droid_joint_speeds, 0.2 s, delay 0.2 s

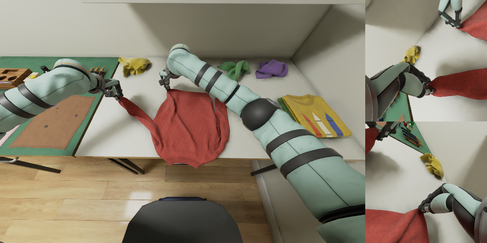R joints 87 16 -47 62 71 -79 44, 665 75 821, -1 0 -100, 82 57 -1, 0, tips 11 39 104, 18 36 103, 3 40 106. L joints 60 73 -39 110 79 -79 66, 591 274 831, 0 0 -100, -99 13 0, 0, tips 12 -30 105, 18 -43 106, 3 -40 105. Torso joints 132. Base. Head 0 41. Camera 221 2 1222, 53 0 -85, 0 -100 0

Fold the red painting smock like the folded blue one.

[0.03, -0.15, -0.03, -0.25, -0.08, 0.16, -0.10, 1.00, 0.000, 0.000, 0.000, 0.000, 0.000, 0.000, 0.000, 0.000, 0.000, -0.02, 0.04, 0.01, 0.03, 0.00, -0.01, 0.05, 1.00, 0.000, 0.000, 0.000, 0.000, 0.000, 0.000, 0.000, 0.000, 0.000, 0.000, 0.000, 0.000, 0.00, 0.00, 0.00]
